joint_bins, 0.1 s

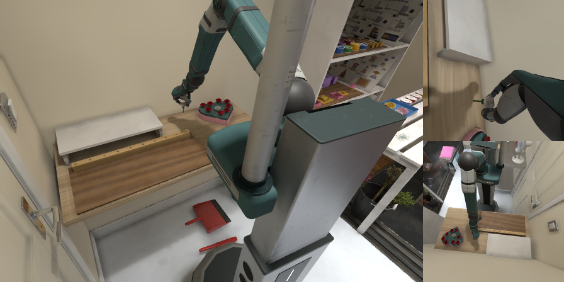R joints -9 52 102 -18 -40, 672 87 151, 29 -35 -89, 77 64 0, 18, tips 16 23 124, 16 68 125, 6 43 69. Torso joints 833. Base. Camera -331 417 734, 70 -36 -61, -41 -91 6

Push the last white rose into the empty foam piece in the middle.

137 130 122 131 128 39 128 128 128 128 128 128 128 128 128 128 128 128 128
